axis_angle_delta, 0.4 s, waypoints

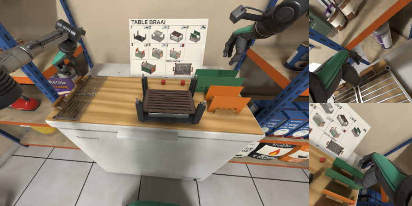R 636 -242 189, 15 0 -99, 99 0 15, 36, tips 15 21 124, 24 72 125, 6 73 125, -10 41 66, -21 39 60. L 656 483 76, 0 -4 -100, 0 -100 4, 48, tips 15 -15 124, 24 -78 125, 7 -78 125, -10 -40 66, -21 -39 59. Base. Head 5 36. Camera 163 8 400, 69 8 -72, 9 -100 -2

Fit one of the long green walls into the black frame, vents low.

right position: 6.3 -0.5 -5.8; rotation: -1.00 -0.05 0.00 0.5; gripper: 3.6; thumb: 0.0 0.0 0.0; index: -0.1 0.0 0.0; middle: 0.0 0.0 0.0; ring: 0.0 0.0 0.0; little: 0.0 0.0 0.0
left position: 0.0 0.0 0.0; gripper: 4.8; thumb: 0.0 0.0 0.0; index: 0.0 0.0 0.0; middle: 0.0 0.0 0.0; ring: 0.0 0.0 0.0; little: 0.0 0.0 0.0
base: 0.0 0.0 0.0
